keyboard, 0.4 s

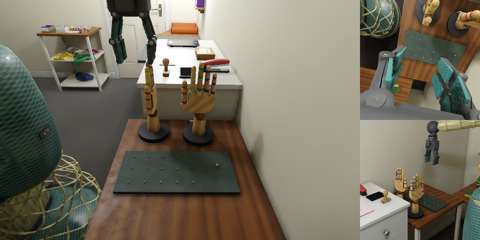R -103 136 457, 1 100 0, 100 -1 -3, 60. Base. Camera 506, 1 58 81, 100 -2 0

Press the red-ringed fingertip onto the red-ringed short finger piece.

esc
